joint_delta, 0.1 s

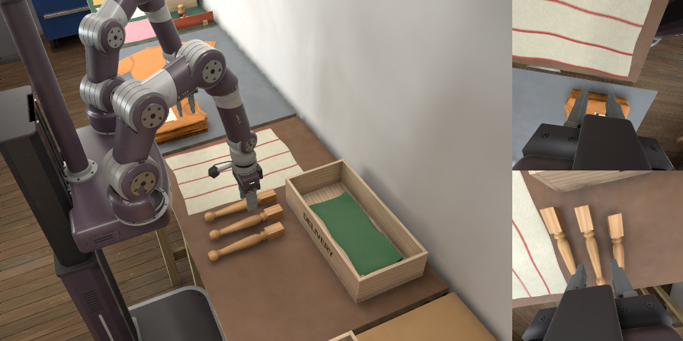R joints -17 23 42 103 -4 12 20, 356 -100 923, 0 -1 -100, 1 -100 1, 46. L joints 33 17 31 117 0 15 -123, 306 350 981, 0 0 -100, -100 0 0, 35. Torso joints 801. Base. Camera 55 -1057 1923, 25 71 -66, 92 -38 -6

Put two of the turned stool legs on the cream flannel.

R424572479421533522544500 L500501500499502501497500
